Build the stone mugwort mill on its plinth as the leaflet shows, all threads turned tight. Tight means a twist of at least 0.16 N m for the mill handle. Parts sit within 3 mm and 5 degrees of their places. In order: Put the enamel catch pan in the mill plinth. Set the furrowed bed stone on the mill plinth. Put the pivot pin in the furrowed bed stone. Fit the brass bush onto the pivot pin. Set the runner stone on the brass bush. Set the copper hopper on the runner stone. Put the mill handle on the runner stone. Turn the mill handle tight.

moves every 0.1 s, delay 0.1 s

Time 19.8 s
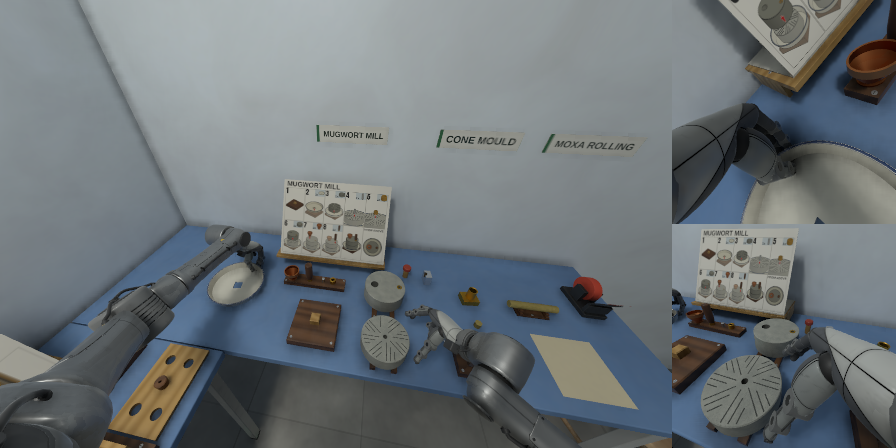C535 R550656331448585512517497599104t509490633i526612635m507613635r489543571e620629226 L412676414494599489451488414011t516465635i526437635m507438635r489456572e394608313

Lt502491499i500506500m500505500
Lt501494498i500502499m500501499
Lt502483494i498506497m500506496r500500498
Lt503473488i497511495m499511493r500500497
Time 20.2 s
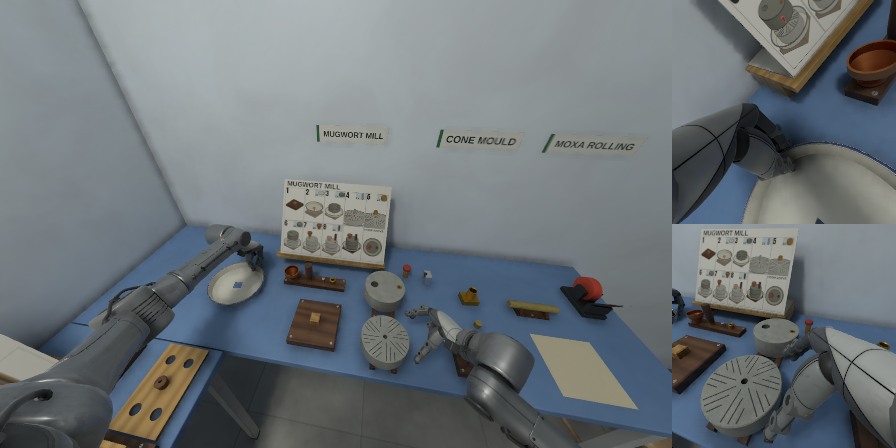C535 R550656331448585512517497599104t509490633i526612635m507613635r489543571e620629226 L412676414494599489451488414003t517461635i526442636m507442636r489456572e394607313

Lt504468484i497515493m499515491r500500497
Lt503470486r500500497
L501499499499500501500t503471486r500500497
L501496499497500502500t503471486r500500497
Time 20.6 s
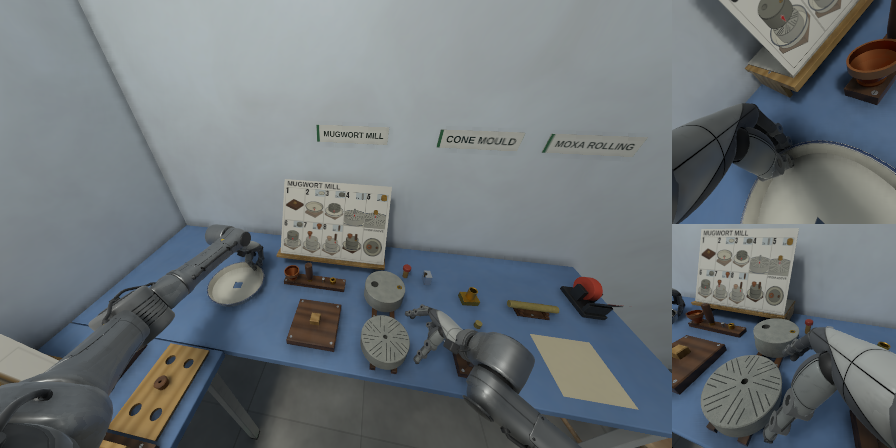C535 R551656331448585512517497599104t509490633i526612635m507613635r489543571e621629226 L412676414494599489451487414000t518455633i527443634m510443634r489456568e394607313

L501492500494500503500t503471486r500500497
L501487501490500505500t503471486m496515492r500499497
L502481501487500508500t504471486r500499497
L503474501486500509500t504471485r500499497
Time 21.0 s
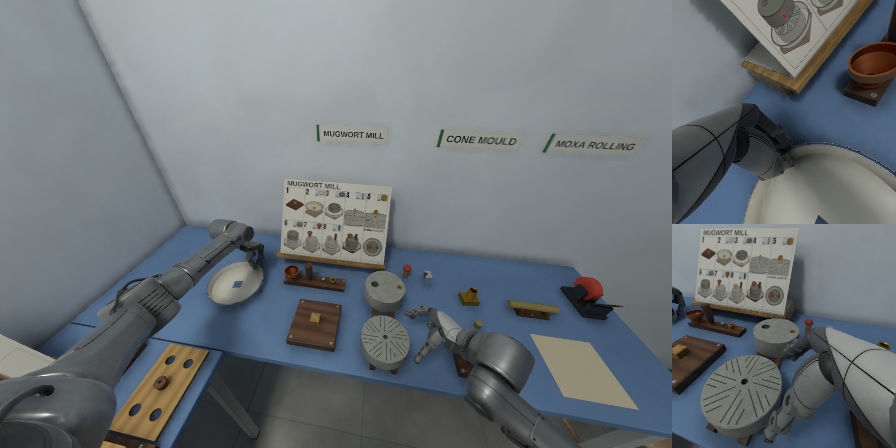C536 R551656330448585512517497599104t509490633i526612635m507613635r489543571e621629225 L412674414489597480452477415000t518455633i528444634m507443634r489456564e398604317

L503464501485500509500t504470485m503513493r500499498
L503453501485500508500t504470485
L512450496487501508500t504469485r500498499
L524455488489502507500t504469485i494512495m497516491
